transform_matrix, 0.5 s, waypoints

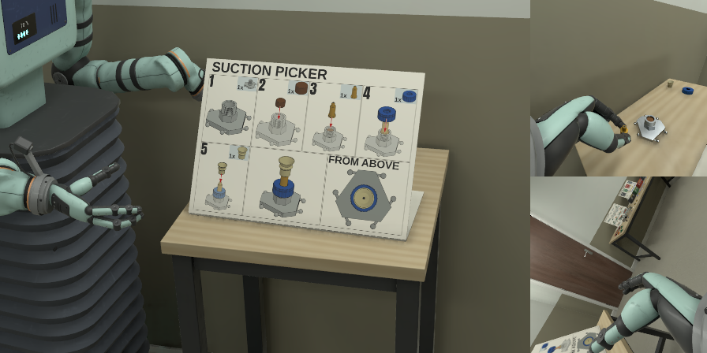R 360 -220 192, 69 71 10, 69 -61 -40, 81, tips 13 -10 103, 18 89 104, 3 90 105. L 352 323 78, 60 -14 -79, -23 -97 0, 0, tips 12 -30 104, 15 -49 105, 6 -36 54. Base. Camera 1040 -1273 827, -34 82 -45, 93 36 -5
right matrix: 0.222 0.687 0.692 0.360 -0.344 -0.609 0.715 -0.220 0.912 -0.397 0.102 0.192; gripper: 0.081; thumb: 0.013 -0.010 0.103; index: 0.018 0.089 0.104; middle: 0.003 0.090 0.105
left matrix: 0.768 -0.234 0.596 0.352 -0.185 -0.972 -0.144 0.323 0.613 0.001 -0.790 0.078; gripper: 0.000; thumb: 0.012 -0.030 0.104; index: 0.015 -0.049 0.105; middle: 0.006 -0.036 0.054
base: 0.000 0.000 0.000

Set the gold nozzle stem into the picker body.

right matrix: 0.223 0.687 0.692 0.362 -0.345 -0.608 0.715 -0.219 0.912 -0.398 0.101 0.191
left matrix: 0.777 -0.335 0.533 0.413 -0.159 -0.923 -0.349 0.321 0.609 0.187 -0.771 0.105; thumb: 0.016 -0.042 0.100; index: 0.016 -0.036 0.100; middle: 0.006 -0.037 0.053
